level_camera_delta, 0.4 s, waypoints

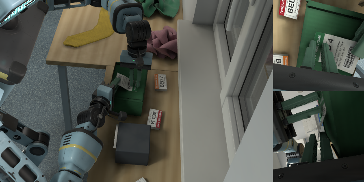R -13 967 975, 37 8 92, -2 100 -8, 9. L 55 976 986, 1 97 -24, -99 4 13, 13. Base. Camera 1070, 4 72 69, 100 -6 0

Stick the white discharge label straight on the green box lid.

R469491468500500500501 L500506500500500500499 B500500500
